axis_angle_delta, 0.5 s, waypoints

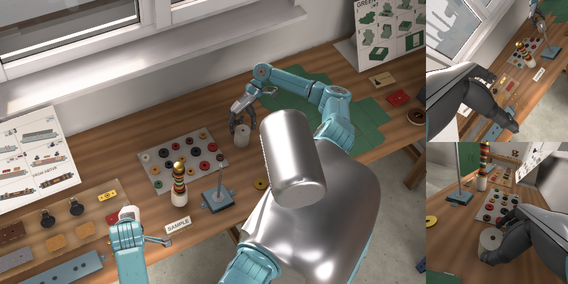R 413 -378 73, -35 29 -89, 64 77 0, 43, tips 16 7 124, 16 86 125, 7 44 74. L 383 271 354, 0 0 -100, -71 70 0, 96, tips 15 12 123, 21 -106 124, 4 -106 125. Base. Camera -52 675 1558, 29 -51 -81, -84 -54 4

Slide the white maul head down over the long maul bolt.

right position: 0.0 0.0 -1.2; rotation: -0.79 -0.29 -0.54 0.1; gripper: 4.2; thumb: 0.0 0.2 0.0; index: 0.0 -0.3 0.0; middle: 0.0 0.0 0.0
base: 0.0 0.0 0.0
